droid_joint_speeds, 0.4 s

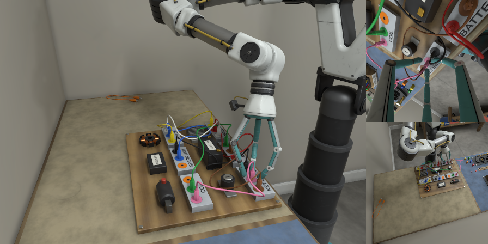R joints 82 37 -112 135 -136 66 127, 322 -16 38, 28 26 -93, -92 33 -19, 29, tips 0 -22 199, 15 9 199, -19 11 200. Torso joints 461. Base. Camera 785 384 474, -48 -76 -44, -85 53 0

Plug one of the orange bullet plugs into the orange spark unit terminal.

[0.23, -0.02, 0.13, 0.09, 0.37, 0.11, -0.03, 0.83, 0.000, 0.000, 0.000, 0.000, 0.000, 0.000, 0.000, 0.000, 0.000, -0.001, 0.000, 0.000, 0.000]
